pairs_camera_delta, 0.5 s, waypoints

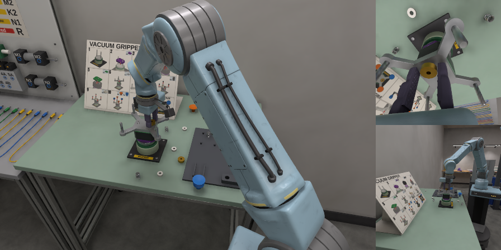R -128 -6 826, -3 78 63, -42 56 -72, 31. Base. Camera 651, 2 -78 -62

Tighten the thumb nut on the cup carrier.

position x=+15 y=+0 z=+2 rotation rx=+1.2 ry=-46.4 rz=-37.2
